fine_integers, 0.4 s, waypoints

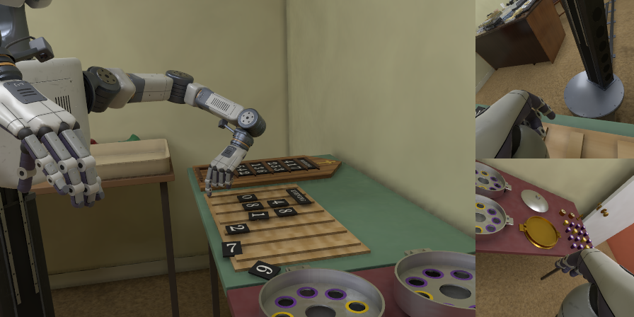R 516 -353 323, 0 0 -100, 100 0 0, 96, tips 15 -12 123, 21 106 124, 4 106 125, -13 107 122, -28 104 102. L 329 410 62, -18 4 -98, 28 96 -1, 45, tips 15 -6 125, 15 -88 125, 6 -43 74, -10 -40 66, -21 -39 60. Base. Camera 959 -744 488, -43 87 -25, 90 43 -5
51591,-35263,32270,22226,22184,5,9600,1494,-1202,12307,2111,10564,12424,395,10632,12533,-1255,10667,12163,-2814,10435,10223,32861,40986,6199,-4194,-29284,-213,4504,1461,-555,12459,1520,-8790,12540,642,-4329,7379,-968,-4020,6588,-2105,-3887,5964,0,0,0

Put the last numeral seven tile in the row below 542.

51593,-35247,32274,22233,22187,12,9600,1492,-1200,12307,2112,10562,12425,393,10631,12533,-1256,10666,12164,-2815,10434,10224,40458,27728,6140,1492,-29593,-815,4513,1478,-564,12462,1523,-8808,12540,645,-4347,7312,-975,-4022,6536,-2082,-3879,5968,-2,-10,2
